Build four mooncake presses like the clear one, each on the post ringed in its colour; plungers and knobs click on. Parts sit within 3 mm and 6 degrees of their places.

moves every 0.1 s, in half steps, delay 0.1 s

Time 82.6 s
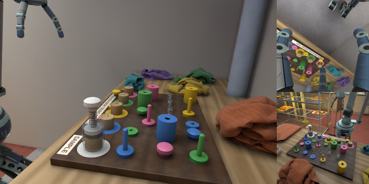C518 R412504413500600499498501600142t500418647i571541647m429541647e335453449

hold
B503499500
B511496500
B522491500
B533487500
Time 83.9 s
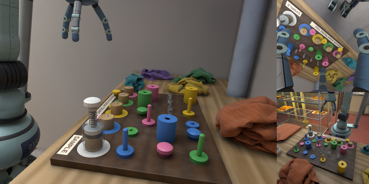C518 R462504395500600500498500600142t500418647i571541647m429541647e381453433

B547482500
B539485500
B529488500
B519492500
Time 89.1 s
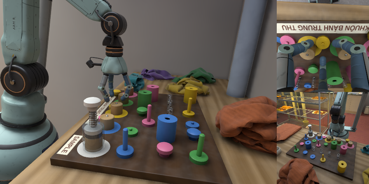C518 R479558412500600500562500578049t500467646i528516647m472516647e405453421

R501526498
R498528499
R499526502t500505500i496497500m504497500
R500522500
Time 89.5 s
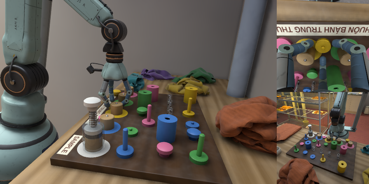C518 R479563412500600500562500578049t500467646i528516647m472516647e408453421

R500516500i496497500m504497500
R500508500t500505500i496498500m504498500
Ri496498500m504498500
Rt500499500i498500500
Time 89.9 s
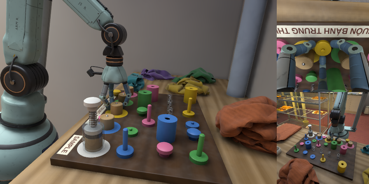C518 R480565412500600500562500578040t500473647i525514647m475514647e409453421

Rt500503499i496498499m504498499
Rt500507497i491495496m509495496
Rt500512496i486492494m514493494
Ri486492494m513493494
R499490504
R496474507m512493495
R498460506
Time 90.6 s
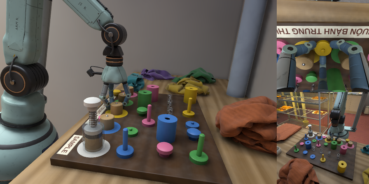C518 R479565412500600500562500578037t500474646i523513646m477513646e409453421

R499456502
R501454496
R505456488
R510460472500492500500
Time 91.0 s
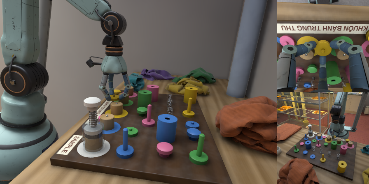C518 R479556412500600500562500578037t500474646i523513646m477513646e403453421

R514468455500482500500
R516488449500478500500
R517506454500480500500
R510518472500486500500
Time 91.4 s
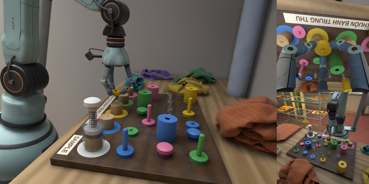C518 R482549404500600500553500585037t500474646i523513646m477513646e404453422

R503522490
R498516499498498499500
Ri487491494
hold
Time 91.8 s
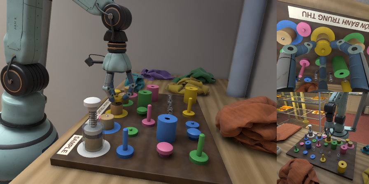C518 R483553400500600500548500588037t500474646i523513646m477513646e408453422

hold
R500506500
R500512500
R502514501
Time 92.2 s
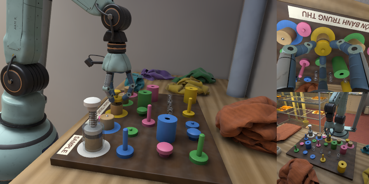C518 R483554400500600500548500588037t500474646i523513646m477513646e408453422

R502512501
R500508500
R500506500
R500504500
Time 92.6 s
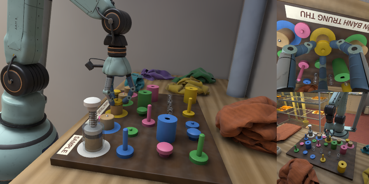C518 R483556401500600500548500588037t500474646i523513646m477513646e409453422

hold
hold
Rt500505498i493496498m506496498
Rt500499500i499500500m501500500
Rt500498500i502501500m498501500
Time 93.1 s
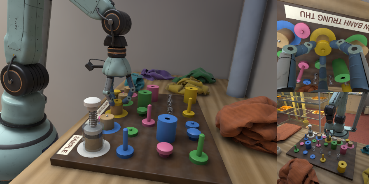C518 R483557401500600500548500588037t500474646i523513646m477513646e410453421

Rt500496500i504502500m497502500
Rt500491500i508504500m493504500
Ri507504500m493504500
Ri504503500
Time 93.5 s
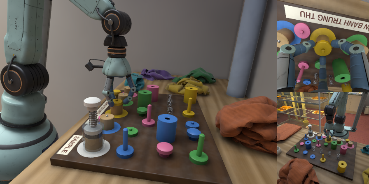C518 R483557401500600500548500588046t500469646i527515646m474515646e410453421

hold
R500498500
R500496500
R503486500
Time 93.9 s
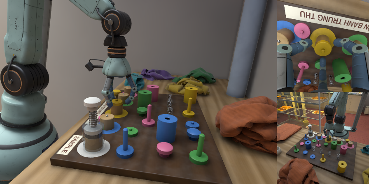C518 R483557401500600500548500588057t500464646i531518646m468518646e410453421

R507472501
R527460502t500511500i490494500m509495500
R554454503
R581460502t500512500i490494500m510495500
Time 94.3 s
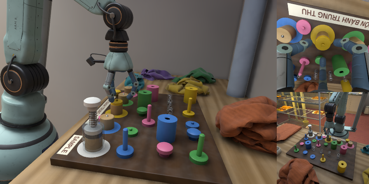C518 R486551401501600500548500588053t500466646i530517646m470517646e409453422

R597472502t500505500i496498500m509495500
R606482504t500505500i496498500m503498500
R606488504500500500500t500504500i496498500m503498500
R606492504t500502499i497498499m502499499
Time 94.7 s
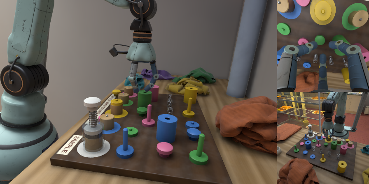C518 R505544401500600500548500588030t500477646i521512646m481511646e424457418

R606496504t500505498i493496497m508496497
R607498505t500501499i498499499m501499499
R606498504t500505499i494497498m505497498
R597502502t500507497i491495496m508495496
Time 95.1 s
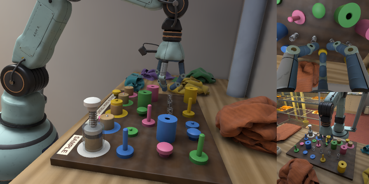C518 R528542402499600500548501588019t500482645i515509645m485509644e445466415

R584508502t500508497i490494495m510494496
R558516501t500497502i502501502m497502502
R530524501t500493504i509505505m492505505
R509520502
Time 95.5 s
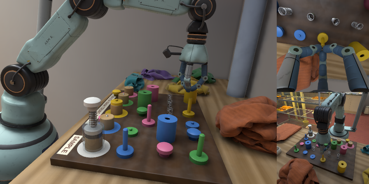C518 R546544402499600500548500588005t500488643i508505642m491505642e461479414

R502510501
hold
Rt500499500
hold
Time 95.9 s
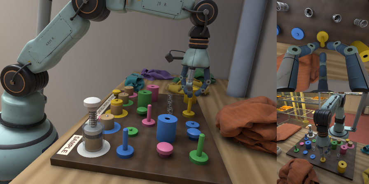C518 R548547402500600500548500588023t500481647i517510647m483510647e462480414

R498504499
R500510497
R500518497
R500528500
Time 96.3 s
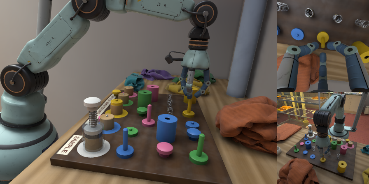C518 R547548402500600500548500588023t500480647i517510647m483510647e462480414

R500534500
R500534500
R500532500t500505500i496497500m504497500
R500524500
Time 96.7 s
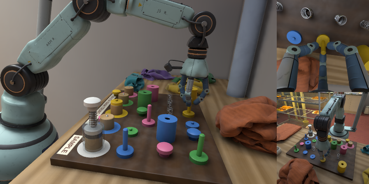C518 R547555402500600500548500588023t500481647i517510647m483510647e463481413

R500516500t500505500i495497500m505497500
R500506500t500505500i495498500m505497500
Rt500505500i495498500m505497500
Rt500505500i495497500m505497500
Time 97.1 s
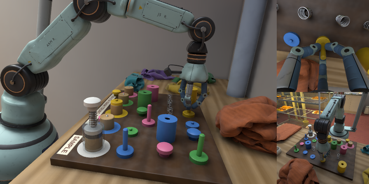C518 R547558402500600500548500588011t500487647i512507647m488506647e463481413

Rt500505497i493496496m508496496
Rt500516490i479488485m521488485
Rt500525483i469482472m532482472
R500492500t500527481i466481469m534481468
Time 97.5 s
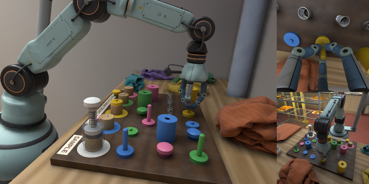C518 R547558402500600500548500588006t500490646i510505647m490505647e463481413

R497476500m533482469
R487458500i467482470
R470444499
R447442498
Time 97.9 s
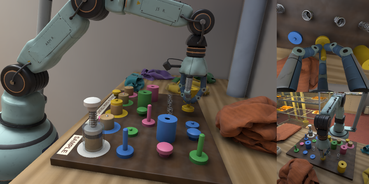C518 R545552402500600500548500588005t500490645i510505646m490505646e461479414

R426450499
R412462497
R404472497
R403480495
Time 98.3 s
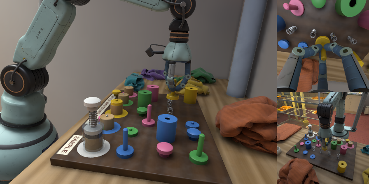C518 R529542402501600500548500588005t500491645i510505646m490505646e447468415

R402486497
R403490498
R402492497
R404494497
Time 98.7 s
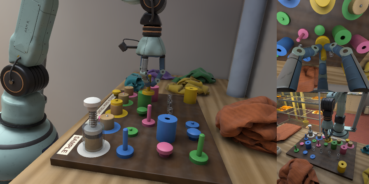C518 R508539401501600500548500588005t500491645i510505646m490505646e427458418

R404496497
R414502497
R429508498
R452516499t500525483m534482469
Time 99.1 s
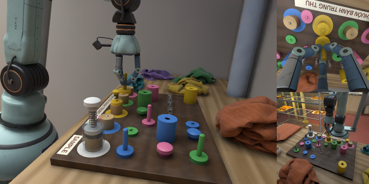C518 R488540401501600500548500588005t500491645i510505646m490505646e409453422

R477522499
R493520499
hold
hold
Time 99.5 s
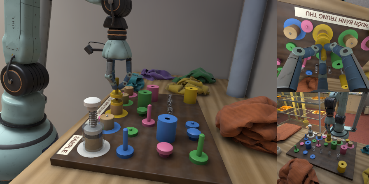C518 R483544401500600500548500588005t500490645i510505646m491505646e404453423

hold
R501506498503500497500
R500512497506500492500
R500514497
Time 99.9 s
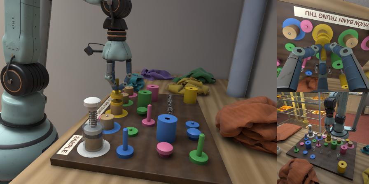C518 R483544400502600501548498588005t500490645i510505646m491505646e404453423

R500512500
R500512500
R500510500
R500512500
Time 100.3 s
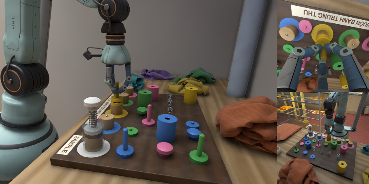C518 R483547400503600503548496588005t500490645i510505646m491505646e404453423

R499516502
R499522502
R500528500t500525482m533481470
R500532500
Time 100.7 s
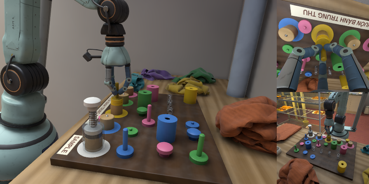C518 R483548400504600503547496588005t500491645i509505645m491505646e405453423

R500534500
hold
Rt500524484i468481473m533481472
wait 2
R499516502t500513493i482489489m518489488
R499502502t500501500i499500500m501500500
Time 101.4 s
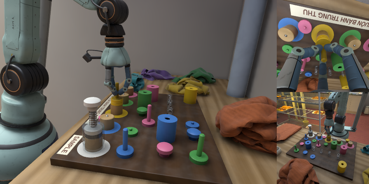C518 R483549400505600503547496588005t500491644i509506645m491505645e405453423

R502500501t500498500i501501500m499501500
Rt500497500i503502500m498502500
Rt500489500i509505500m491505500
Rt500486501i511506500m489507500
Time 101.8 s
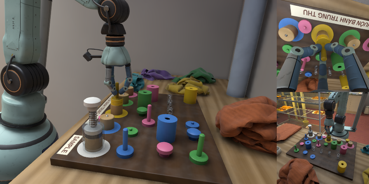C518 R483548400503600503548496588010t500488645i512507646m488507646e405453423

Ri508505501m491505501
Rt500495501i504502501m496502501
hold
hold
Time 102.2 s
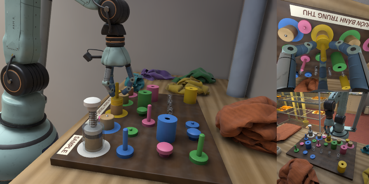C518 R483548400503600503548496588034t500475646i521513646m478512647e405453423

R500498500
R502492501
R502478501
R500464500
R503452500
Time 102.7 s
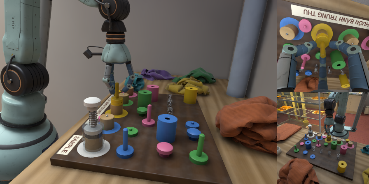C518 R483545401503600503548496588034t500475646i522513646m478512647e404453423

R509446505t500494501i506503500m494503500
R531450515t500487501i512507500m488507500
R554460526t500488500
R576478537
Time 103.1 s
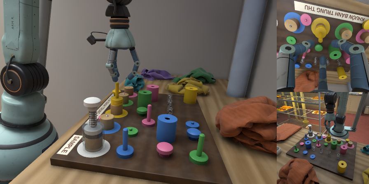C518 R488534403503600502548496588051t500466647i529517647m471516647e403453423

R588492544499500502500
R593500548
R596504547500500500500
R596506547500500500500
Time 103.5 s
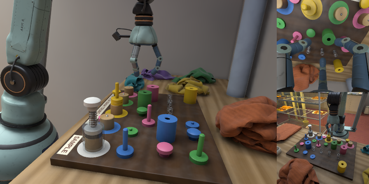C518 R507532412502600501548498588061t500462646i533519647m467519647e418455420

R596506547500500500500
R594508546500500500500
R594510546
R596514547500500500500
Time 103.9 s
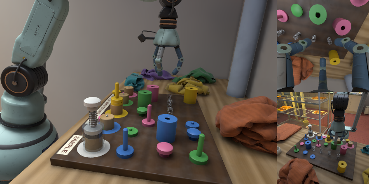C518 R527533422501600501548499588061t500462646i533519647m467519647e438463420

R594518549
R593524548500500500500
R587530543
R573538534498500499500
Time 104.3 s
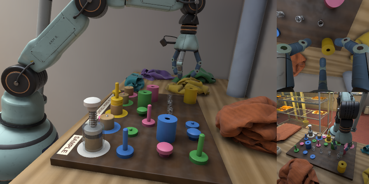C518 R548537432499600500548500588061t500462646i533519647m467519647e459478424

R554544526
R530542514
R510532503
R500516500
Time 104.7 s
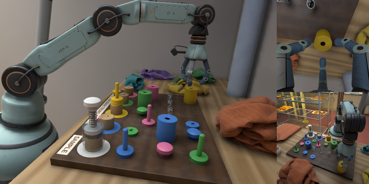C518 R558546437500600499548501588061t500462646i533519647m467519647e472492428

R500504500
hold
hold
R500508500
R500516500
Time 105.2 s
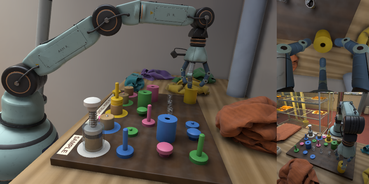C518 R558547437500600500548500588061t500462646i533519647m467519647e472492428

R500524500
R500526500t500504500i496498500m505497500
R500522500
R500514500t500504500i496497500m505497500
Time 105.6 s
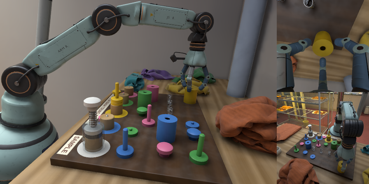C518 R558552437500600500548500588060t500463646i533519647m467519647e471491428

Rt500504500i496497500m505497500
R500502500t500504500i496498500m505497500
Rt500501500i496498500m501500500
Rt500503499i495497499m505497498
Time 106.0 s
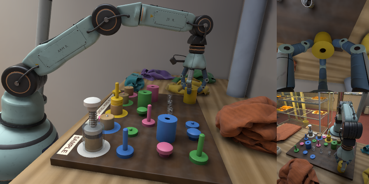C518 R558554437500600500548500588048t500467646i528516647m473515647e471491428

Rt500507498i490494497m511494496
Rt500511497i486492495m516491494
R500498500m515492494
R498480499
R497460497
R485434493i486493495m513492495
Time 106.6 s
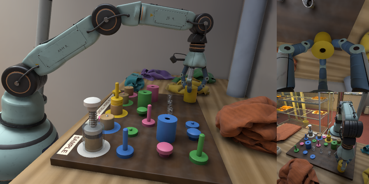C518 R557551437500600500548500588047t500468646i528515647m474515646e471491428

R470418486
R449416474
R433426465
R419438460
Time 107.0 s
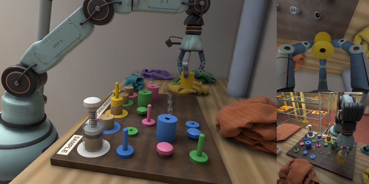C518 R549535432501600500548500588047t500468646i528515647m474515646e465483426

R413452457
R407464455
R406472454
R404478453
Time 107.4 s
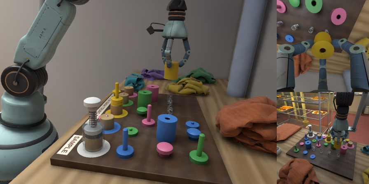C518 R530525423501600500548500588047t500468646i528515647m474515646e446467422

R403484451
R403488451
R403490451
R403494451
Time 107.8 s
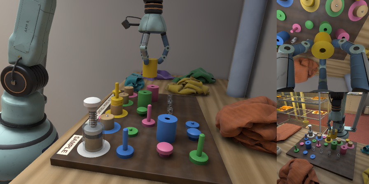C518 R508522413501600500548500588047t500468646i528515647m474515646e424457420

R406496451
R415500456
R428506464
R451514475
